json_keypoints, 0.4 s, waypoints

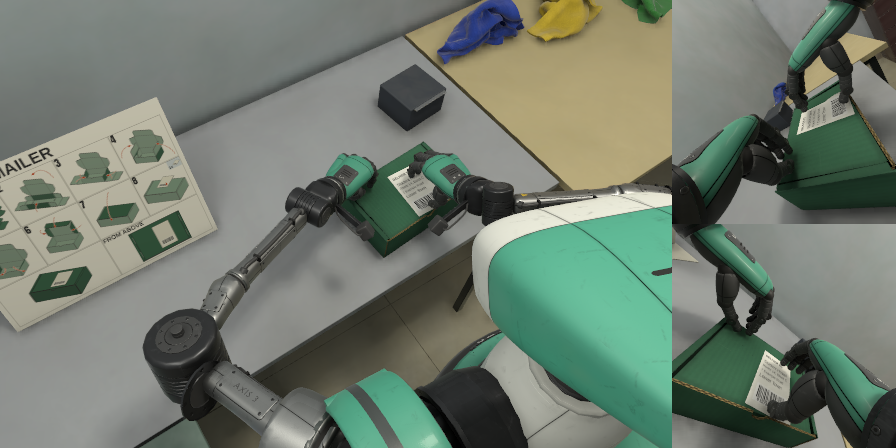R 481 -172 894, 35 -4 -94, 94 6 35, 58, tips 14 11 124, 21 83 126, 4 84 125, -13 84 121, -27 86 109. L 541 -66 889, 23 -35 -91, -40 82 -42, 6, tips 15 -37 124, 21 -58 126, 4 -58 125, -12 -58 122, -28 -61 109. Base. Camera 14 300 1777, 45 -26 -85, -47 -88 2
{"right": {"points": [439.2, -166.8, 1006.8, 444.7, -174.4, 881.0, 517.3, -169.4, 907.8], "thumb": [14.3, 10.8, 124.1], "index": [20.8, 83.1, 125.5], "middle": [4.0, 83.6, 125.1], "ring": [-12.8, 83.9, 121.2], "little": [-27.3, 86.2, 109.3]}, "left": {"points": [513.0, -23.8, 997.7, 535.4, -55.5, 883.4, 545.8, -76.8, 894.4], "thumb": [15.1, -36.7, 124.0], "index": [21.3, -57.9, 125.7], "middle": [3.8, -57.9, 124.9], "ring": [-12.5, -57.7, 121.7], "little": [-27.9, -60.6, 109.3]}, "base": [0.0, 0.0, 0.000]}

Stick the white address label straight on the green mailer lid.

{"right": {"points": [446.8, -167.4, 1004.8, 451.3, -174.9, 878.7, 525.8, -168.3, 906.1], "thumb": [15.9, 9.0, 124.7], "index": [20.7, 83.3, 125.5], "middle": [4.1, 83.8, 125.1], "ring": [-12.8, 83.2, 121.6], "little": [-27.3, 86.2, 109.4]}, "left": {"points": [513.5, -23.7, 990.5, 533.0, -50.4, 873.7, 547.9, -80.7, 889.0], "thumb": [14.0, -25.0, 125.6], "ring": [-12.5, -58.0, 121.7]}, "base": [0.1, -0.1, 0.000]}
